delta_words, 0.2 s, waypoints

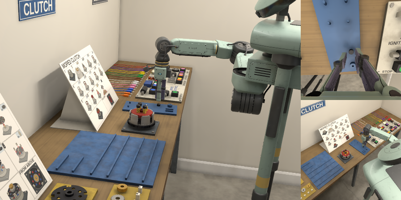R 77 547 1672, 0 100 0, 19 0 98, 24. Base. Camera 1426, 2 32 95, 100 -6 0

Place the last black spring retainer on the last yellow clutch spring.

R down 17 open 1 B500500500
